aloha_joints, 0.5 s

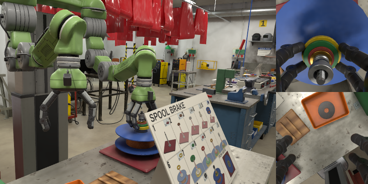R joints 11 2 84 27 125 138 -119, 565 -297 1050, 8 -5 -100, -58 -81 0, 96, tips 18 -56 146, 18 56 147, -18 56 147, -18 -56 146. L joints -19 18 43 51 122 145 36, 569 31 976, 0 0 -100, 26 96 0, 53, tips 19 34 146, 18 -36 146, -18 -34 146, -18 32 146. Torso joints 774. Base. Camera 1067 -647 1254, -60 78 -18, 78 62 5
[-0.331, 0.312, 0.746, 0.894, 2.124, 2.537, 0.621, 0.42, 0.019, 0.034, 0.146, 0.018, -0.036, 0.146, -0.018, -0.034, 0.146, -0.018, 0.032, 0.146, 0.184, 0.033, 1.465, 0.475, 2.181, 2.416, -2.069, 0.76, 0.018, -0.056, 0.146, 0.018, 0.056, 0.147, -0.018, 0.056, 0.147, -0.018, -0.056, 0.146, 0.774, 0.000, 0.000, 0.000]

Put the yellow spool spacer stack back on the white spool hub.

[-0.332, 0.312, 0.715, 0.910, 2.148, 2.505, 0.643, 0.30, 0.019, 0.015, 0.142, 0.019, -0.009, 0.139, -0.017, -0.009, 0.140, -0.018, 0.008, 0.140, 0.184, 0.033, 1.465, 0.476, 2.181, 2.416, -2.069, 0.76, 0.018, -0.056, 0.146, 0.018, 0.056, 0.147, -0.018, 0.056, 0.146, -0.018, -0.056, 0.146, 0.774, 0.000, 0.000, 0.000]
